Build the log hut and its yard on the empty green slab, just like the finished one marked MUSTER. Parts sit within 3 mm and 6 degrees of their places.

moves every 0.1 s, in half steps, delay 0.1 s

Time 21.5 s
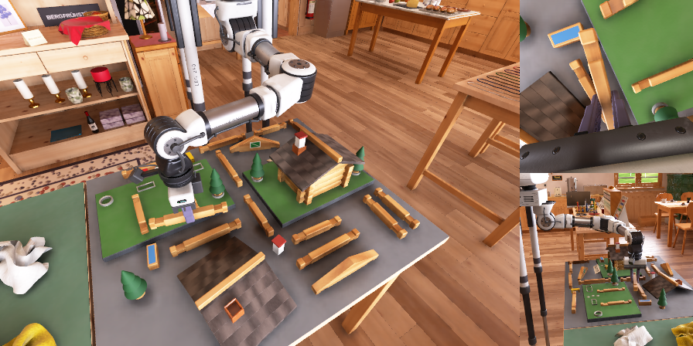C542 R456627348500600500468500595017e524568407

R435516537500478500500e471520489
R453512526501484502500
R474506514501492502500
hold
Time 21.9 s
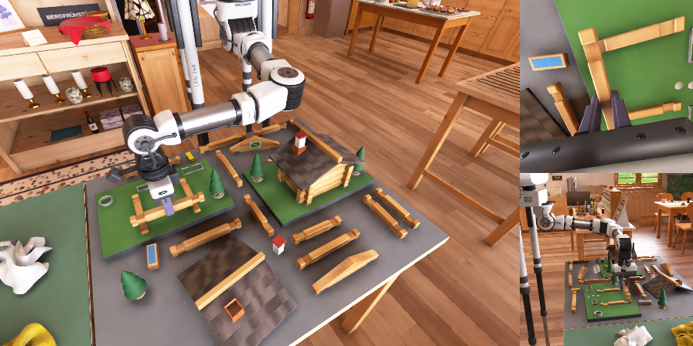C542 R442631356500600500452500588017e518572405

hold
hold
R504512498
R504522500501500497500
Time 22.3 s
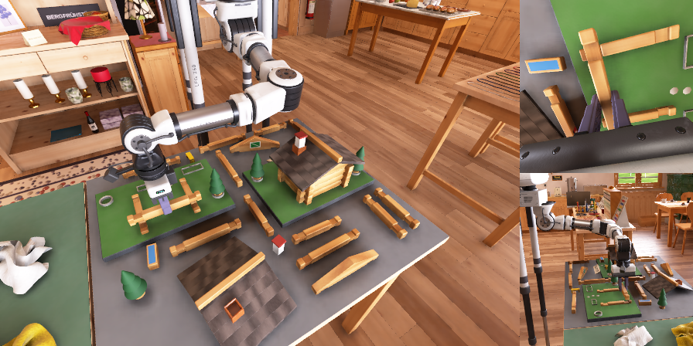C542 R441631356499600500451500587017e517572404

R503526501
R500522500
R500518500
R500514500500500500513
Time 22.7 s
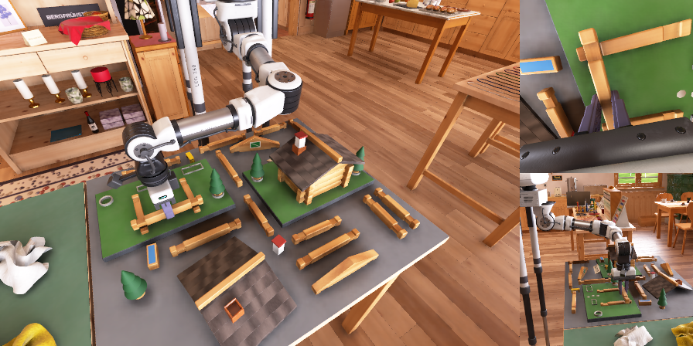C542 R441636356501600500451500587017e517574404

R500508500
hold
hold
hold
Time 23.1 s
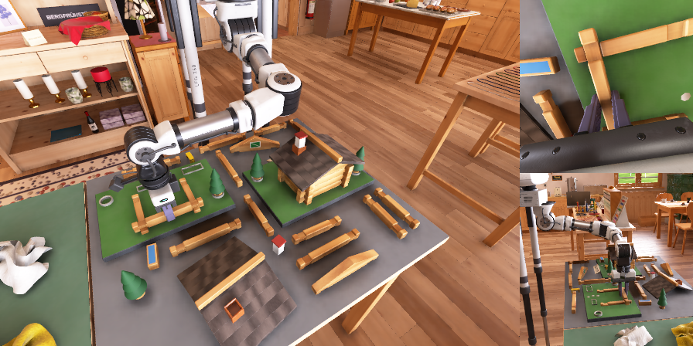C542 R441638356501600500451500587024e517575405

hold
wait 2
R500470500
R499442503
R491438518
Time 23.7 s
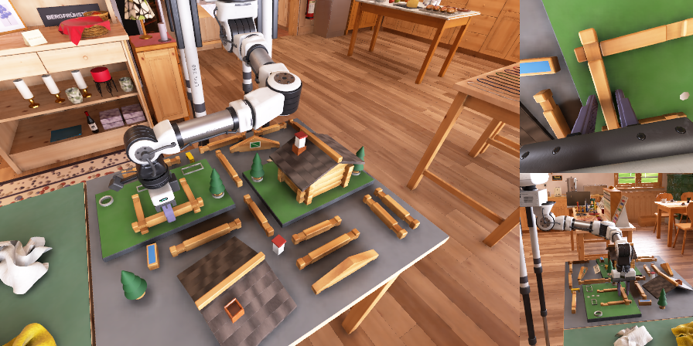C542 R441636356501600500451500587030e517573404

R479454536
R468480559500502500500
R457498579500504500500
R453506588
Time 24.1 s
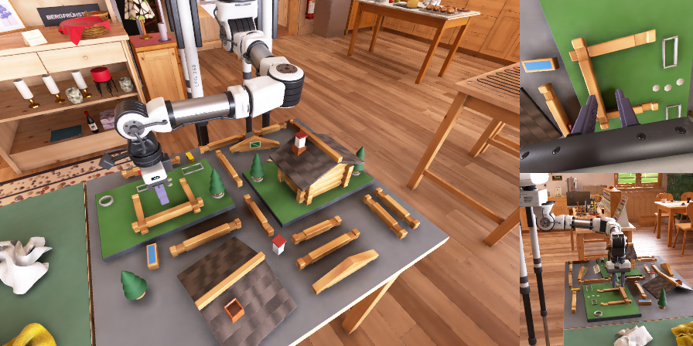C542 R437626364501600500452500588030e517569404

R453508588502502499500e482514495
R454512585502502499500e480516494
R454514585502504499500e472518493
R454516585
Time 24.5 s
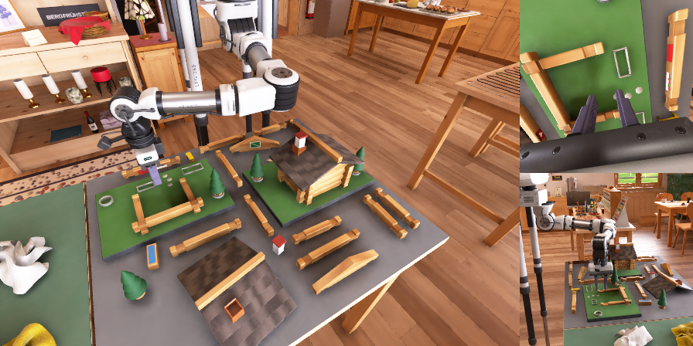C542 R427628382501600500454501589030e514571403

R454518585501502502500
R457520579501502502500
R463520572
R470518558502502499500
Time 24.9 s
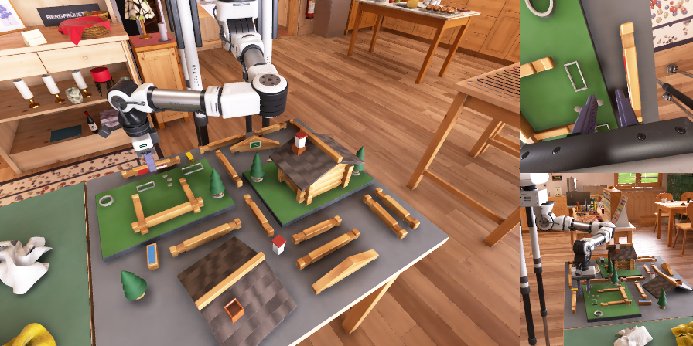C542 R417632400501600500455500589030e507575401

R477514541500502500500
R489508523500502500500
hold
hold
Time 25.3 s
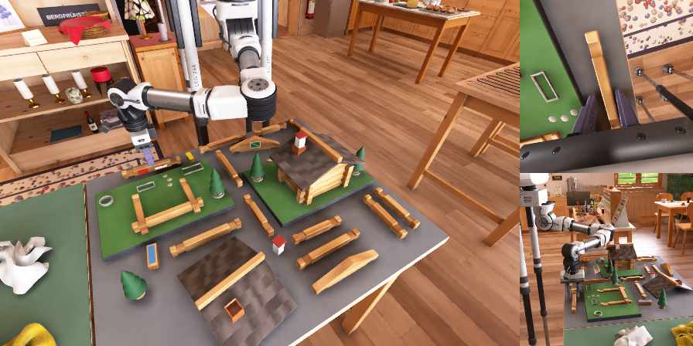C542 R412635410501600500457501590030e501576400

hold
R499518498
R500536496
R501540497
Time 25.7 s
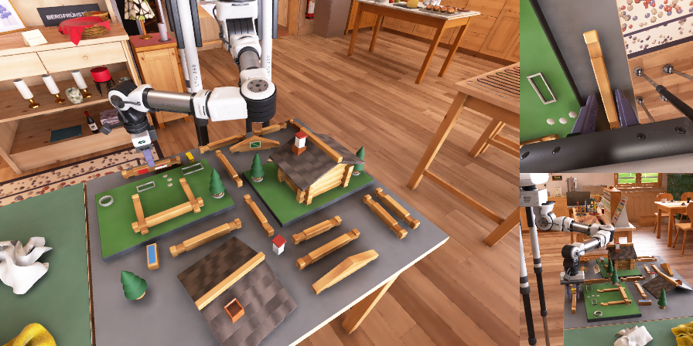C542 R412637410501600500457500590030e501577400

R499530498
R500516500
hold
hold
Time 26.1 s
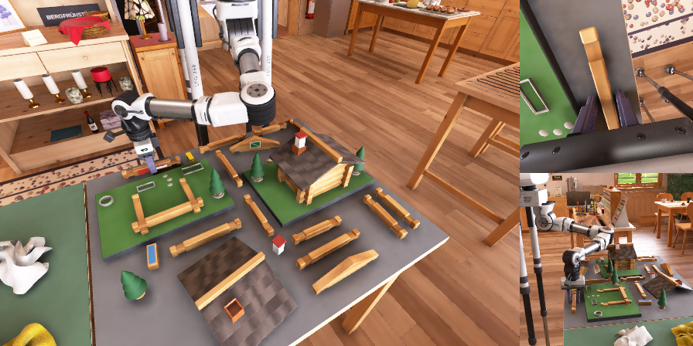C542 R412643409501600500457500590030e501580401

R500500500500500500470
hold
hold
hold
hold
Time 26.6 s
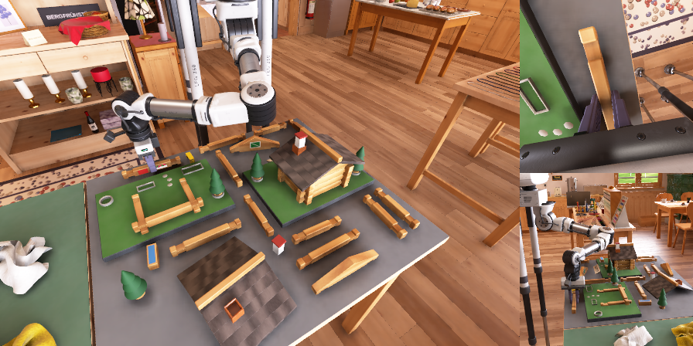C542 R412643409501600500457500590017e501580401

hold
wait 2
R500470500
R499444498500504500500e500480496
R503442492500520500500
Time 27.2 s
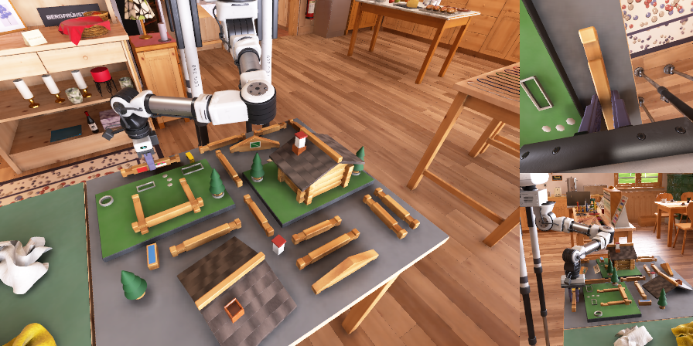C542 R412638409501600500457500590017e501579401

R508454485500540500500
R512470479500558500500
R513482476500568500500
R514490474500572500500
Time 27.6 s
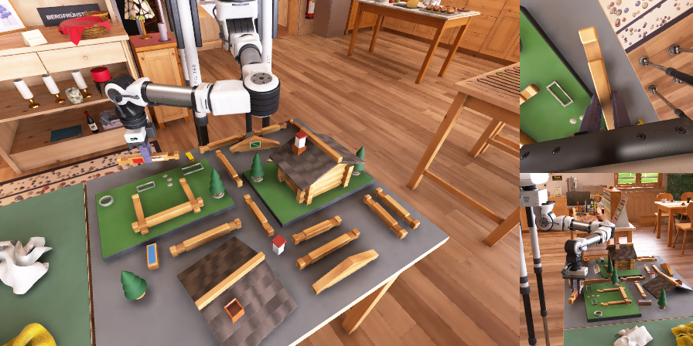C542 R414630406501600500490500599017e503573400

R513492472500574500500
R513494472501574502500e517492503
R514494474500574500500e517494503
R514496474500574500500
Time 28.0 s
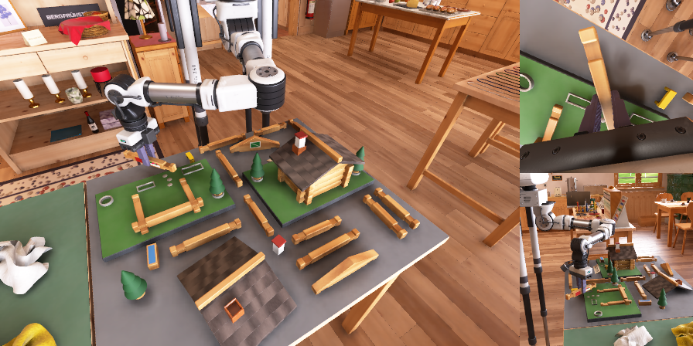C542 R417628400500600500543500590017e506569400

R514498474500576500500
R514500474500576500500
R516500473500574500500
R516500473500574500500
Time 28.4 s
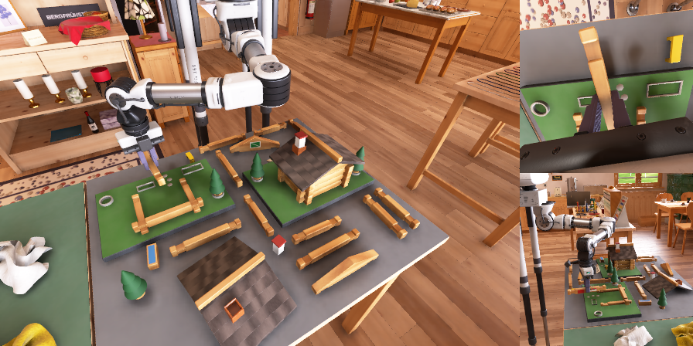C542 R420628394501600500585500553017e509567401

R514500474501574502500
R514500474501574502500
R514502474500576500500e508500503
R514502474498576501500
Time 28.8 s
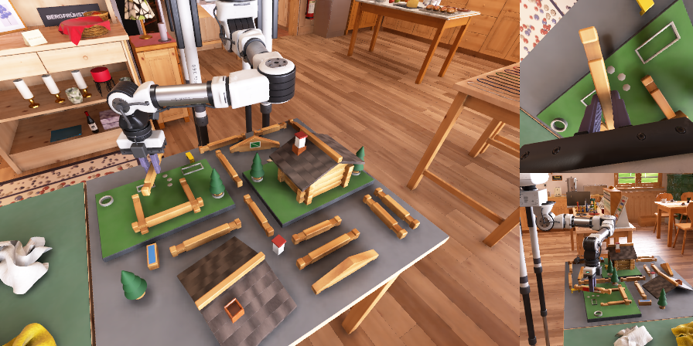C542 R423628388500600500600500500017e512565402

R514504474498574501500
R514504474500574500500
R514504474499574498500
R514508474499570498500
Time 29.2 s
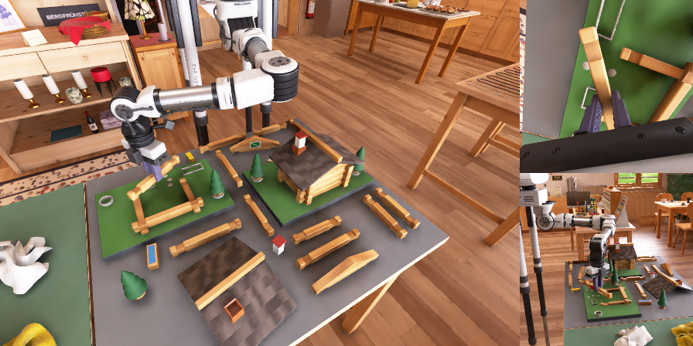C542 R427629383500600500584500446017e514564402

R513512476500564500500
R509512482500552500500
R508510488498538501500e505508502
R505506491498520501500
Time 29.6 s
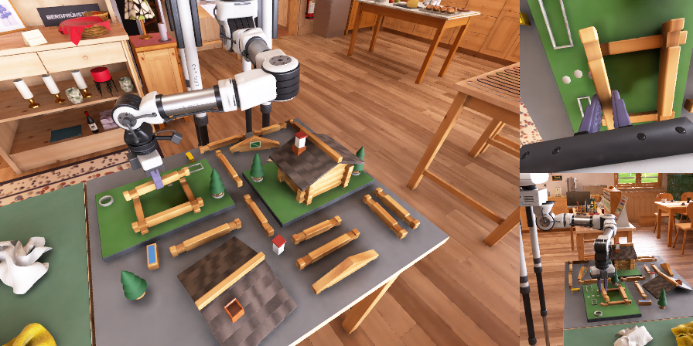C542 R429631378501600500554500416017e515563403

R501502497500506500500
hold
hold
R499510503
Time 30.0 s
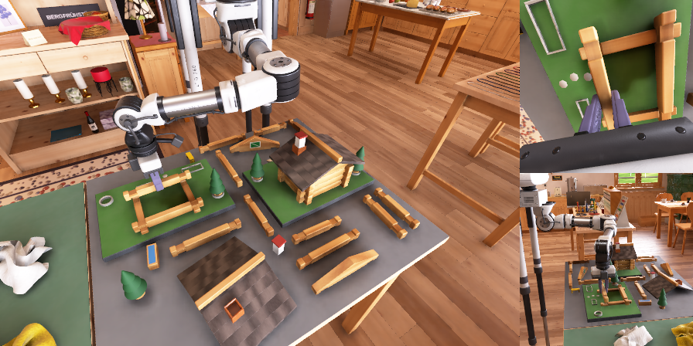C542 R429632378501600500549500413017e515564403

R499522503
R498524501
R498522501
R500518500
